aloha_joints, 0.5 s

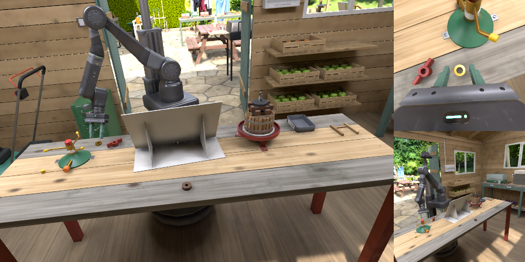R joints 97 54 97 73 28 59, 84 -473 49, 41 -36 -84, -67 -74 0, 48. Torso joints 511. Base. Camera 1309 -538 663, -76 42 -50, 52 85 -7
[1.690, 0.938, 1.693, 1.274, 0.484, 1.036, 0.43, 0.511, 0.000, 0.000, 0.000]

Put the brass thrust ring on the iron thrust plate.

[1.695, 1.018, 1.665, 1.371, 0.473, 0.922, 0.43, 0.511, 0.000, 0.000, 0.000]
